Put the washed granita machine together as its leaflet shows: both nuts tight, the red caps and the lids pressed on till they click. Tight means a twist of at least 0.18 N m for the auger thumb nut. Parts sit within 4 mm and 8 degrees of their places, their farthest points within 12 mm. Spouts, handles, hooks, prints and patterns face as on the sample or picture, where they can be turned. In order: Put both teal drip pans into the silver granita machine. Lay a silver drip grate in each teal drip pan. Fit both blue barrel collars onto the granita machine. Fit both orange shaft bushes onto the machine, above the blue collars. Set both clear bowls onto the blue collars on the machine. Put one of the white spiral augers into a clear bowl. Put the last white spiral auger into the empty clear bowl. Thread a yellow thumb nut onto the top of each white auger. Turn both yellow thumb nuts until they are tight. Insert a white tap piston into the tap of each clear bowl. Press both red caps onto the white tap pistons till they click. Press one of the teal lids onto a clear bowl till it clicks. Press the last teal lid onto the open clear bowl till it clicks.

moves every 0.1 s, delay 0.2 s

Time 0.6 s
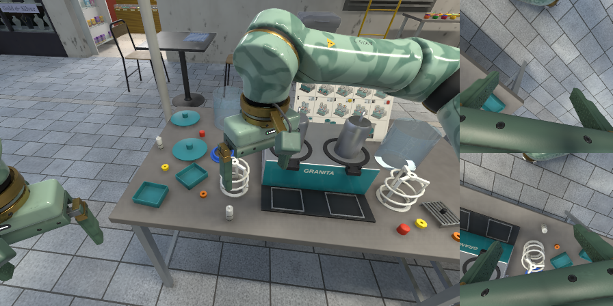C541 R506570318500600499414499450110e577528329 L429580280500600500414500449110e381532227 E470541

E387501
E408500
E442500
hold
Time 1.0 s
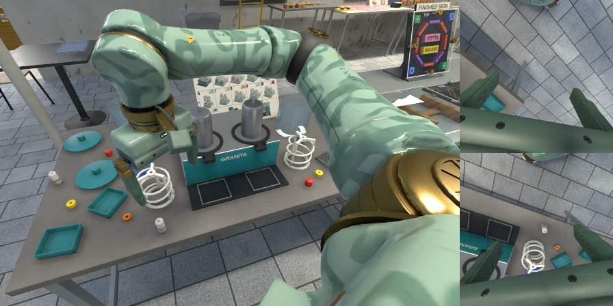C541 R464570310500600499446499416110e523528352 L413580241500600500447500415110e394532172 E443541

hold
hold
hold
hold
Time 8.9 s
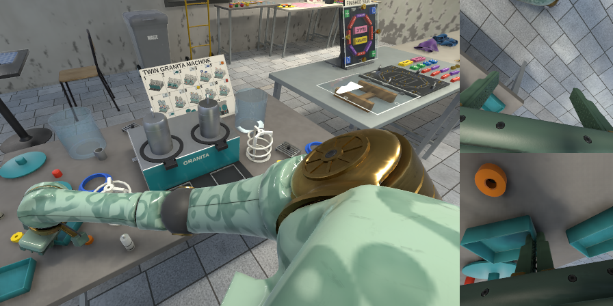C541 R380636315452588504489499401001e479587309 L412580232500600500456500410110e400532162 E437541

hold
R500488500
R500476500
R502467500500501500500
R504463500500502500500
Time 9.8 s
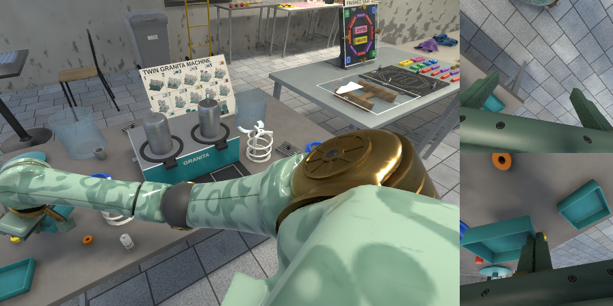C541 R382613315452588506485499401001e479585311 L412580232500600500456500410110e400532162 E437541

R524454506500507500500
R528458507500507499500
R531460507499508499500
R533461507499508499500
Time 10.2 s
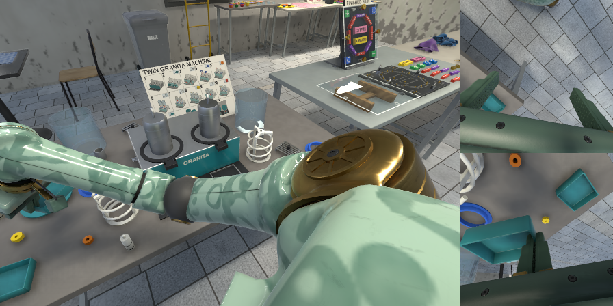C541 R392594318453588510476499403001e480584314 L412580232500600500456500410110e400532162 E437541

R534461506500507500500e503494511
R534461505500507500500e510481535
R535462506500507500500e519463558
R535465506500506499500e526449564
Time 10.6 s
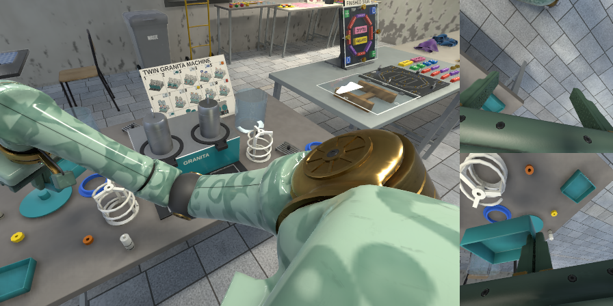C541 R408575321454587516465498406001e482581321 L412580232500600500456500410110e400532162 E437541

R534468506499505498500e529444556
R532471506498504499500e528447543
R527475505499503499500e525454531
R523479504499503499500e521464521
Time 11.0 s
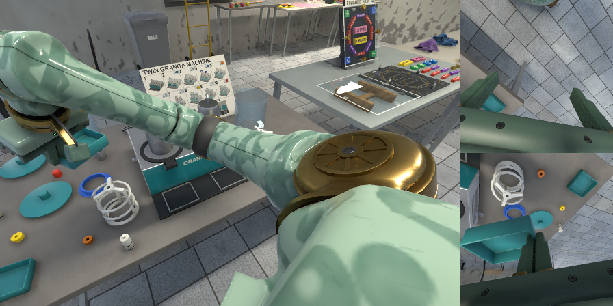C541 R420563323455587519458499409001e494560344 L412580232500600500456500410110e400532162 E437541

R519483503e516475513
R514487502499501499500
R508492502
hold
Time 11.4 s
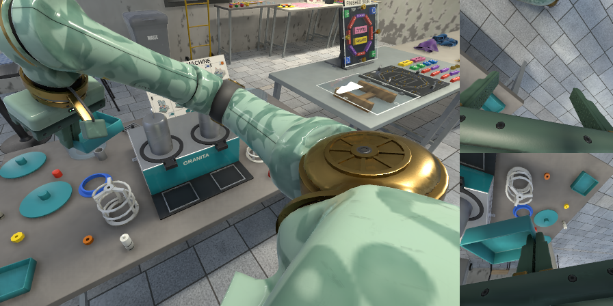C541 R428555325457588520456498410001e501548350 L412580232500600500456500410110e400532162 E437541

hold
hold
B501499499
B502497495
B505494490
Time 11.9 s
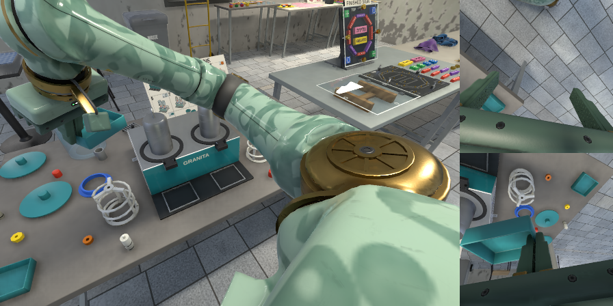C541 R429555325457588520456498410001e501547351 L412580232500600500456500410110e400532162 E437541

B508490484
B511487479
B513484475
B514481470
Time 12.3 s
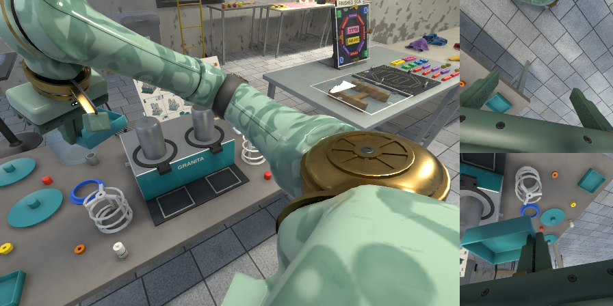C541 R429555325457588520456498410001e501547351 L412580232500600500456500410110e400532162 E437541

B516478466
B518476463
B520474460
B521473457
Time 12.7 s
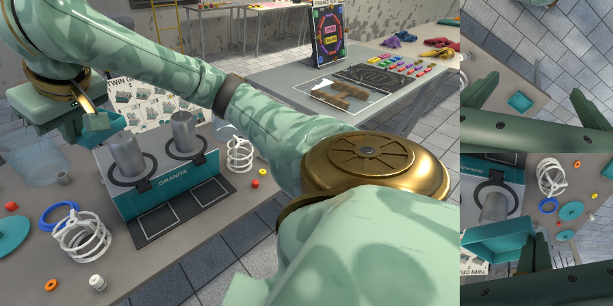C541 R429555325457588519456498410001e501547351 L412580232500600500456500410110e400532162 E437541

B521472455
B522471454
B522470454
B522470455
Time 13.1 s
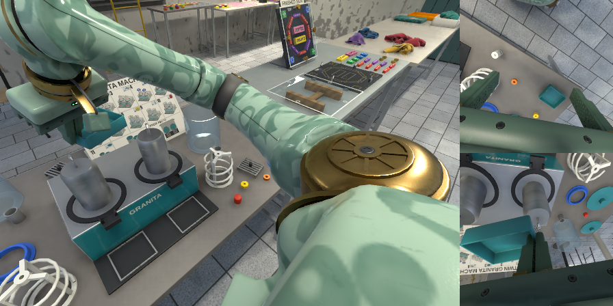C541 R429555325457588519456498410001e501547351 L412580232500600500456500410110e400532162 E437541

B522471455
B521473457
B520474459
B519475461
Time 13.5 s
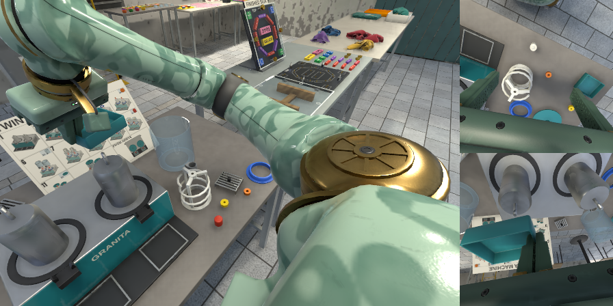C541 R429555325457588519456498410001e501547350 L412580232500600500456500410110e400532162 E437541

B517477465
B515480468
B513483473
B511486478
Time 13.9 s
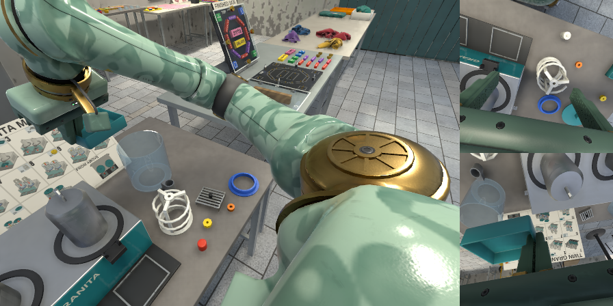C541 R429555325457588519456498410001e501547350 L412580232500600500456500410110e400532161 E437541

B509489483
B506492488
B503496493
hold
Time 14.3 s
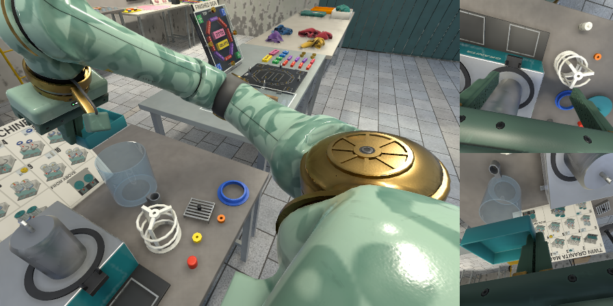C541 R429555325457588519456498410001e501547350 L412580232500600500456500410110e400532161 E437541

hold
R500499499
hold
hold
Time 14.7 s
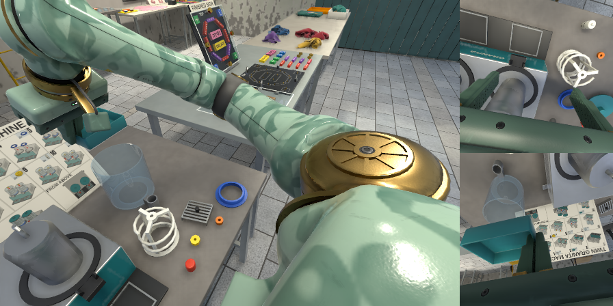C541 R429555325457588519456498410001e501547351 L412580232500600500456500410110e400532162 E437541

hold
E501500
E514502
E540505
E574509
E606512
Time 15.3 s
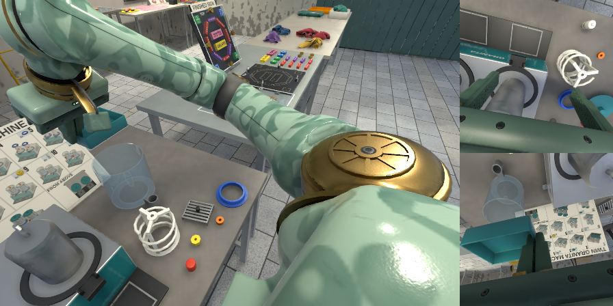C541 R431555327458588521453498412001e505547351 L412580235500600500453500412110e398532165 E439541

E630515
E642517
E642517
E629515
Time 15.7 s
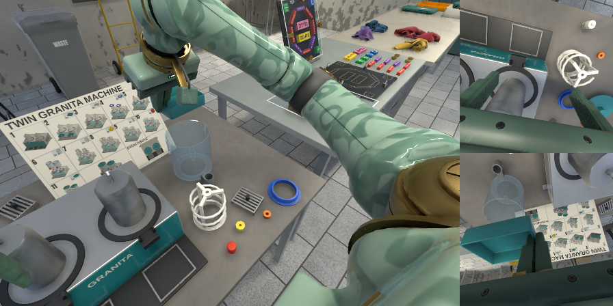C544 R482554348471588537419498441001e558546337 L425579274500600500419500441110e381530217 E464544

E604512
E569508
hold
hold
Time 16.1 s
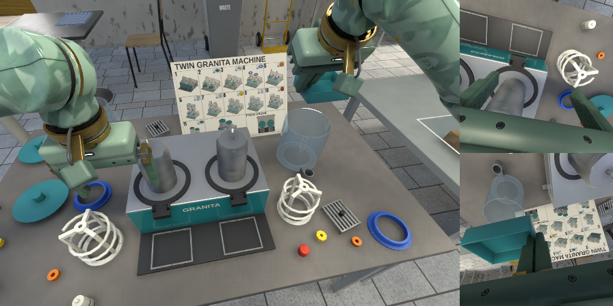C548 R546553342494588547400498491001e606545294 L459577307500600500400500491110e392529281 E495548

hold
hold
hold
hold
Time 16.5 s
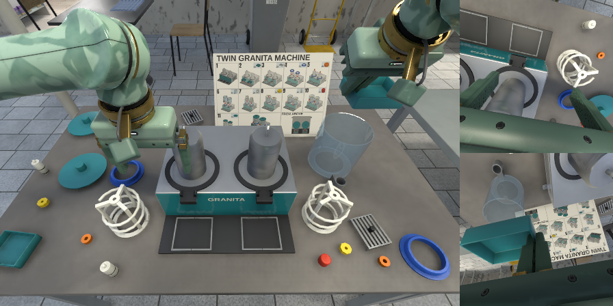C548 R556552338498588547400498499001e611544285 L466577311500600500400500499110e397529290 E500549

L498500499500500500460
L489504500500500500460
L479508500500500500460
L470511500501500500460
L464513501503501500500
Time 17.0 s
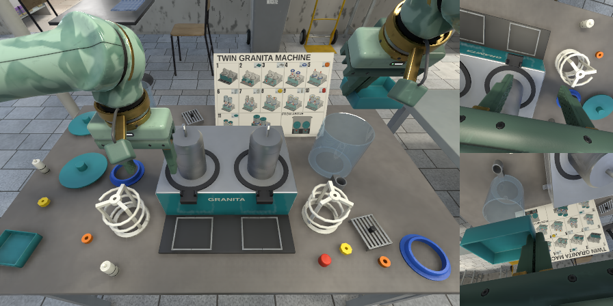C548 R556552338498588547400498499001e611544285 L461579311500600500400500499055e393530287 E500549

L459516502505501500500
L455517503507501499500
L453518505509502499500
L452518507510503500500
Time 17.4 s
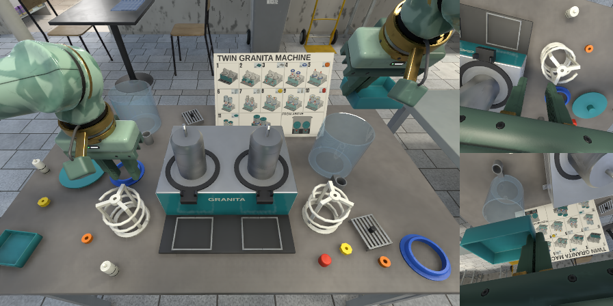C548 R556552338498588547400498499001e611544285 L444586312501600507400501500030e380537274 E500549

L453518509511503500500
L453519512512502499500
L454519517512502499500
L457518522512503500500
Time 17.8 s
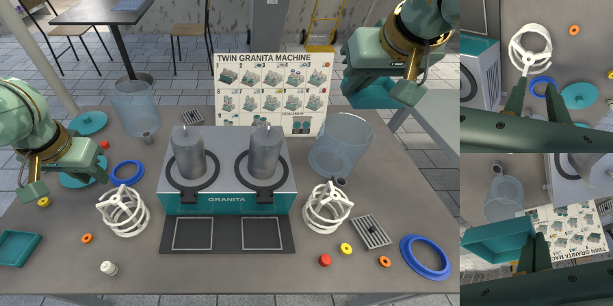C548 R556552338498588547400498499001e611544285 L423594316503597523400502504030e369541255 E500549

L459520523512503500500
L459523520512502500500
L458525512511502500500
L458527505509502500500
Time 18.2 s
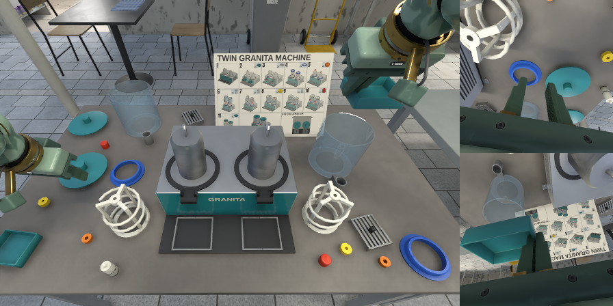C548 R556552338498588547400498499001e611544285 L405603325504592539400501508030e365541243 E500549

L458528498506501500500
L459529493504500500500
L460529489
L459527486
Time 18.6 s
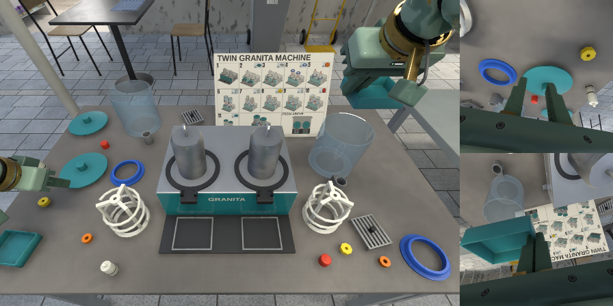C548 R556552338498588547400498499001e611544285 L386616325505588547401499511030e364540236 E500549

L459523480
L459518474
L463507467
L469496462
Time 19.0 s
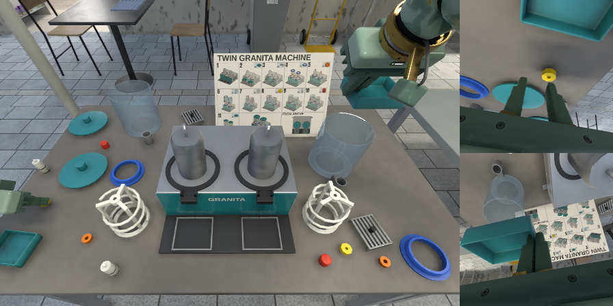C548 R556552338498588547400498499001e611544285 L367626315505588548401500510030e363538231 E500549

L477486458
L485478458e503473465
L490475460
L493477463
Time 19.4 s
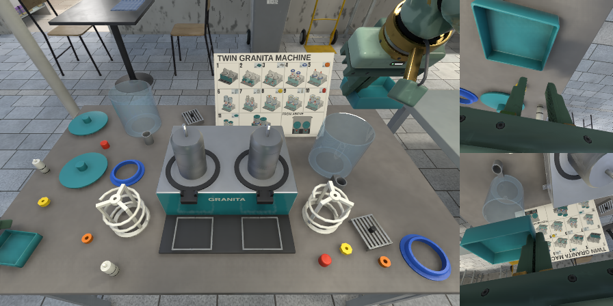C548 R556552338498588547400498499001e611544285 L358621300504588548401499510030e363527218 E500549

L495487469
L497498478
L498508491
L500513502
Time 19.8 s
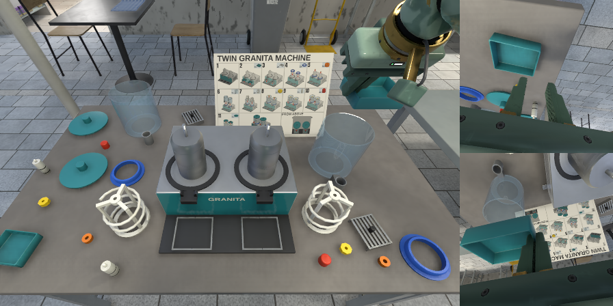C548 R556553338498588547400498499001e611545285 L355615286504588548401499510030e366520207 E500549

L501510504
hold
hold
hold
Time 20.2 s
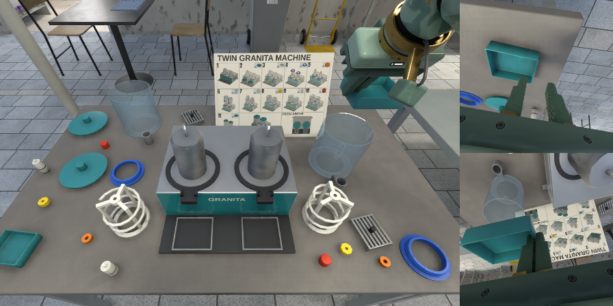C548 R556552338498588547400498499001e611544285 L356619287505588548401500510030e365522209 E500549

L501503503
L502506505
L502510507
L502513508
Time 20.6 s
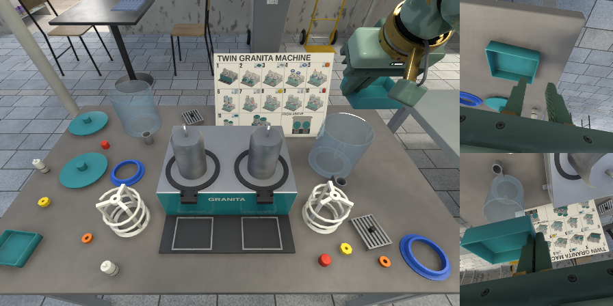C548 R556552338498588547400498499001e611545285 L356621288505588548401500510030e365523211 E500549

L503518509
L502521510
L501520509
L501515506
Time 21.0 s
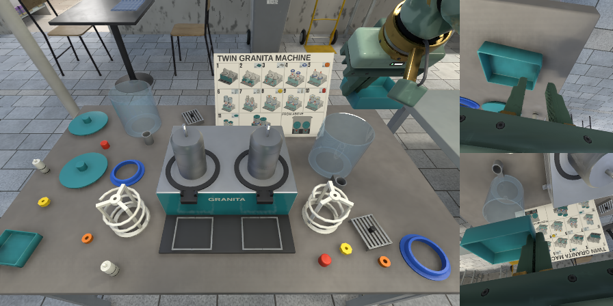C548 R556552338498588547400498499001e611545285 L357628292505588548401500510030e363528217 E500549

L500508504
L500504502
hold
hold
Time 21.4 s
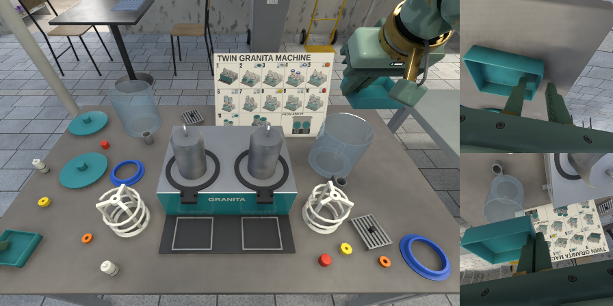C548 R556552338498588547400498499001e611545285 L357633295505588548401500510030e363531221 E500549

hold
L500499500500500500470
hold
hold
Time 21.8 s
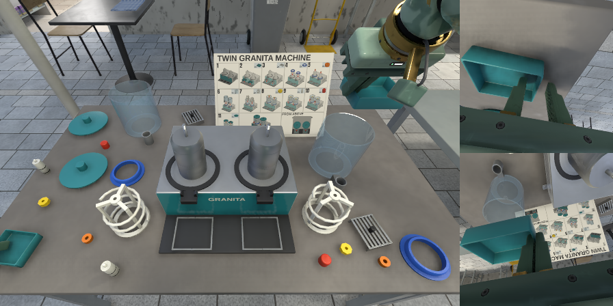C548 R556552338498588547400498499001e611545285 L357633295505588548401500510009e363531221 E500549

hold
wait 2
L500488500
L500476499501500500500
L502473493503498499500
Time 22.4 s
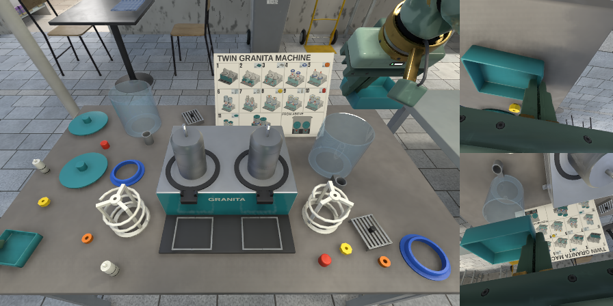C548 R556552338498588547400498499001e612544285 L357631295505588548401500510001e363530220 E500549

L506478486504496497500
L514493476503494492500
L524507469501493488500
L540511472501495485500
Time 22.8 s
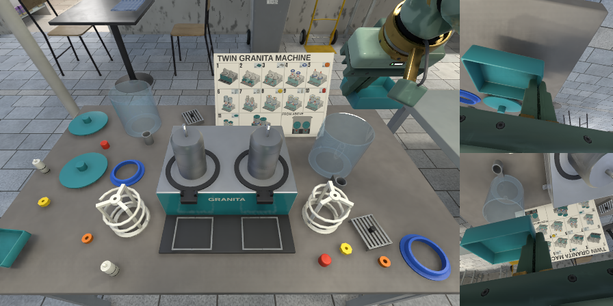C548 R556553338498588547400498499001e611545285 L361624287508585552400507503001e364524212 E500549

L555508480501498484500
L564502489501502484500
L568497497501505484500
L568490504502508485500
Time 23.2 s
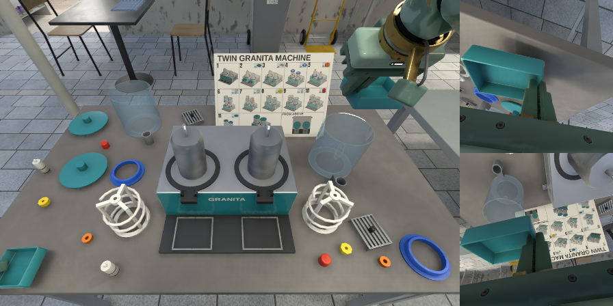C548 R556552338498588547400498499001e611545285 L382627280524581554404527501001e366526205 E500549

L567485509503511486500
L566480513504513488500
L566478514503516489500
L567481505496520491500
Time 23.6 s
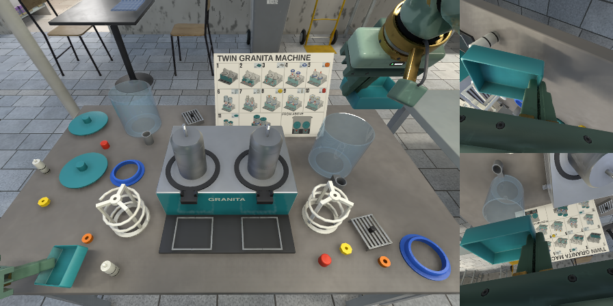C548 R556552338498588547400498499001e611545285 L410621284547572552412545516001e364530209 E500549

L567486493488524493500
L556496482481522500500
L540503476478518508500
L527508476478514514500
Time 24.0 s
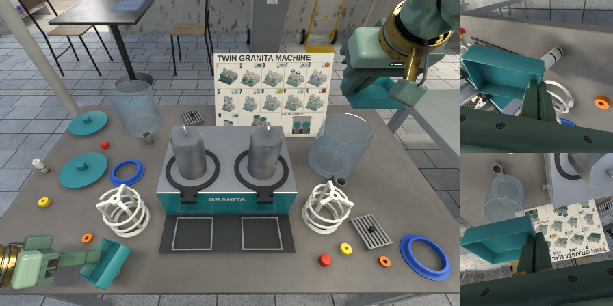C548 R556553338498588547400498499001e611544285 L437616281564573522424556534001e363535224 E500549

L515513486483507522500
L505517498490501530500e513526552
L504515512499495532500
L510509530512489530500
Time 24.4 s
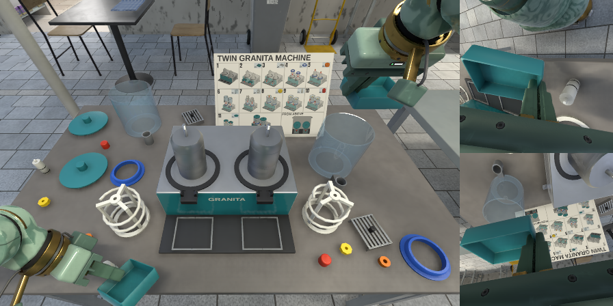C548 R556552338498588547400498499001e611544285 L445622275539592494413539530001e366545243 E500549

L520502542521485522500
L529495545525485512500
L534492539523488504500
L534492530520491499500
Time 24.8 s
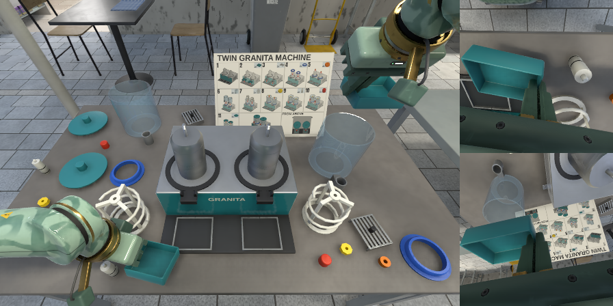C548 R556552338498588547400498499001e611544285 L452623291505597523401501517001e379557267 E500549

L531496523516493497500
L526502517512493497500
L518509510507494499500e521514511
L505514503503495501500e512510504
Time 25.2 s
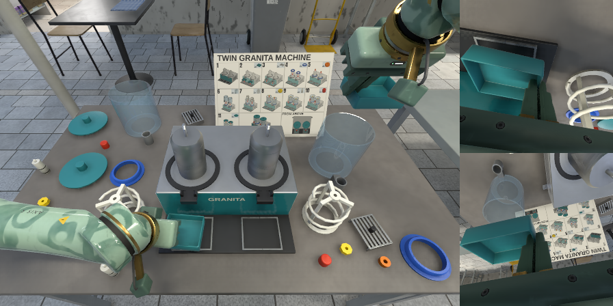C548 R556552338498588547400498499001e611544285 L466622303502588547400501503001e392565278 E500549

L497514498500496502500e504507499
L496508497e500503498
Le499500499
hold
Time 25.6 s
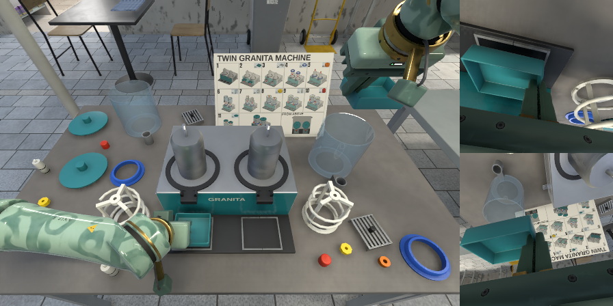C548 R556553338498588547400498499001e611545285 L466627303498588548400499499001e396569279 E500549

hold
L500503501
L501506502501499500500
L501507501
L500507499
